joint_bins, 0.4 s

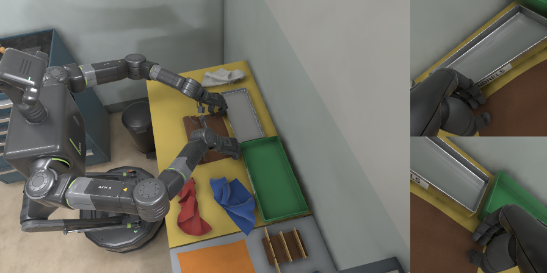R joints 100 25 -110 78 -119 53 -109, 650 -110 15, -1 3 -100, 100 -3 -1, 14, tips 15 33 124, 21 61 125, 4 61 125, -12 61 122, -28 63 109. L joints 77 23 -71 76 41 -70 54, 657 94 15, 0 -3 -100, -100 0 0, 15, tips 16 -32 124, 21 -62 126, 4 -63 125, -13 -62 122, -28 -64 109. Torso joints 214. Base. Camera 488 -621 1037, 7 51 -86, 97 -23 -6

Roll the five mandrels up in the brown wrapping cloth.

128 128 128 127 131 129 125 11 128 132 127 128 125 127 128 127 128 128 126 128 128 126 128 128 128 128 127 131 126 127 39 127 128 128 128 128 128 128 128 128 128 128 128 128 128 128 128 128 128 128
